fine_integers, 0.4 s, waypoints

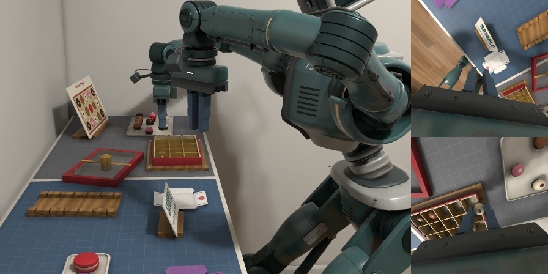R 411 -341 72, 0 -2 -100, -22 -98 2, 24. L 410 163 205, -1 1 -100, 54 -84 -1, 16. Base. Camera 612 1070 467, -22 -93 -30, -97 23 2
41076,-34063,7192,31063,-3447,-38,2424,41028,16317,20497,-30051,-8849,61,1581,0,0,0

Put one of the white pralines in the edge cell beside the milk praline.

42528,-25426,6562,31216,-2320,14,2247,41034,16318,20513,-30056,-8852,69,1581,0,-8,-2
